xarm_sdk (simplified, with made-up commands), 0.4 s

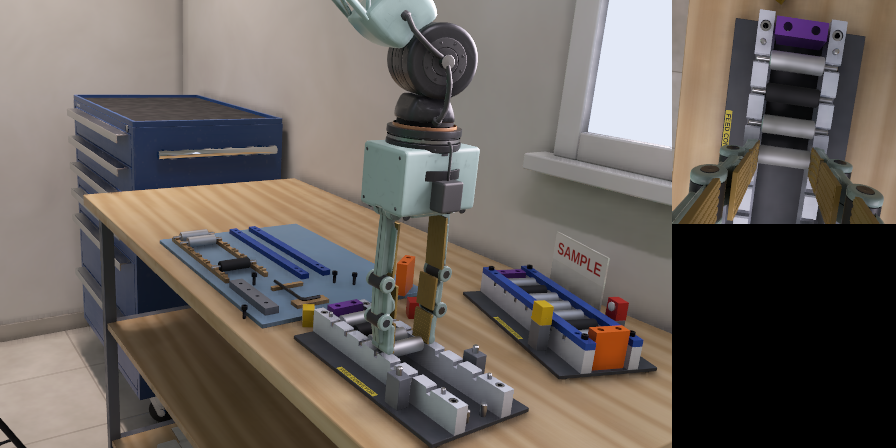R 957 -351 68, 0 0 -100, 100 -1 0, 55. Base. Camera 421 -951 429, 55 79 -27, 83 -56 6
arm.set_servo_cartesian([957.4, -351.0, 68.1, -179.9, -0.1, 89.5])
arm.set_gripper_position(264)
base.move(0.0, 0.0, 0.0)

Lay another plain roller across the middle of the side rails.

arm.set_servo_cartesian([956.5, -350.8, 68.1, -179.9, -0.1, 89.2])
arm.set_gripper_position(318)
base.move(0.0, 0.1, 0.0)
